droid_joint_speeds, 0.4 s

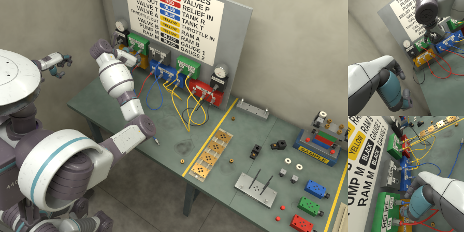R joints 70 -4 -57 86 -5 -104 173, 811 192 1033, 83 33 -44, 3 -83 -56, 16, tips 21 33 153, 23 83 155, 9 55 92. L joints -1 33 31 138 40 -60 8, 522 440 1001, 43 -1 -90, -90 0 -43, 19, tips 24 -30 133, 25 -86 135, 9 -55 92. Torso joints 500. Base. Camera -65 -650 2067, 50 32 -80, 56 -83 2

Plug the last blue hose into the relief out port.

[0.20, -0.02, -0.41, -0.16, -0.17, -0.20, -0.01, 0.86, 0.000, 0.000, 0.000, 0.000, 0.000, 0.000, 0.000, 0.000, 0.000, -0.04, 0.03, 0.10, -0.04, 0.12, 0.03, -0.05, 0.84, 0.000, 0.000, 0.000, 0.000, 0.000, 0.000, 0.000, 0.000, 0.000, 0.000, 0.000, 0.000, 0.000]
